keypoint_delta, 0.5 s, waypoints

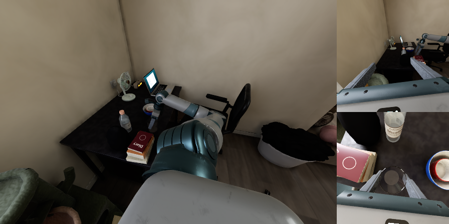R -128 604 624, -35 94 4, 12 0 99, 78. L -520 299 28, 6 25 97, 100 -2 -6, 128. Camera 678, 0 62 78, 100 0 0

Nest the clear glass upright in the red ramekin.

R495412528497500510502499497 L500500499500500501500499501
